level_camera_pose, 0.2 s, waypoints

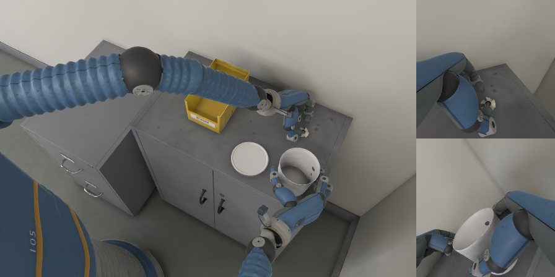R 268 1039 451, 1 34 94, 100 0 -2, 110, tips 29 3 198, 37 139 200, 7 139 199, -22 137 194. L 329 1096 658, 39 88 -28, -57 -1 -82, 27, tips 29 -38 176, 30 -112 178, 11 -70 120, -18 -65 106. Camera 1118, -2 87 49, 100 3 0
R567760363501534594600500498110t500500500i500500500m500500500r500500500 L582774414539588472443499418027t500500500i500500500m500500500r500500500

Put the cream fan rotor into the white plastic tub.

R567760362502534594600500498096t500530500i500484499m501492499r501496500 L584780413540588473443500418027t501500500
